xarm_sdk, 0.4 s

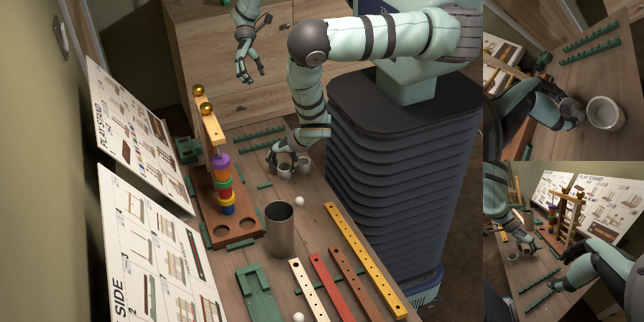R 347 -211 202, -29 50 -82, 87 50 0, 40, tips 13 13 104, 18 66 105, 3 66 105. L 357 28 34, 0 1 -100, -70 71 1, 36, tips 12 -14 104, 18 -63 106, 3 -61 105. Base. Camera 691 941 882, -18 -75 -64, -95 30 -9
right.set_servo_cartesian([347.3, -210.8, 201.5, -179.8, -35.1, 120.0])
right.set_gripper_position(424)
right.move_thumb(12.9, 12.9, 104.5)
right.move_index(17.6, 65.5, 105.3)
right.move_middle(3.0, 65.8, 105.3)
left.set_servo_cartesian([356.7, 27.7, 33.5, 179.7, 0.3, -135.3])
left.set_gripper_position(377)
left.move_thumb(12.5, -13.9, 104.4)
left.move_index(17.6, -63.1, 105.5)
left.move_middle(3.2, -61.4, 105.4)
base.move(0.0, 0.0, 0.0)

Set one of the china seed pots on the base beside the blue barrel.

right.set_gripper_position(423)
right.move_thumb(12.2, 13.0, 104.5)
right.move_index(17.7, 66.1, 105.3)
right.move_middle(3.0, 65.3, 105.3)
left.set_servo_cartesian([356.5, 28.5, 35.2, 179.7, 0.3, -135.3])
left.set_gripper_position(207)
left.move_thumb(12.9, -22.8, 103.3)
left.move_index(17.7, -57.8, 104.4)
left.move_middle(3.4, -60.2, 104.4)
base.move(0.1, 0.0, 0.0)
